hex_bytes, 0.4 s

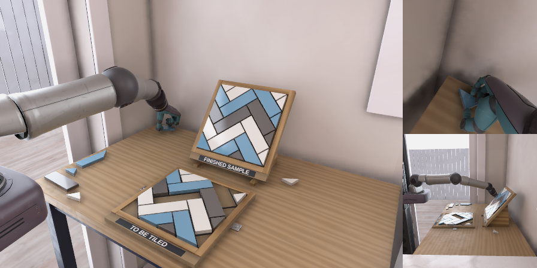R -150 495 1199, -12 99 9, 62 0 79, 20, tips 17 22 107, 17 69 108, 7 44 71, -10 40 63, -21 39 57. Base. Camera 501, 0 40 92, 100 0 0

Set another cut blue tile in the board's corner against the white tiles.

80B7DC6FE800800800F318008008008008008008008017D18017FF7D17F98037EC800800800
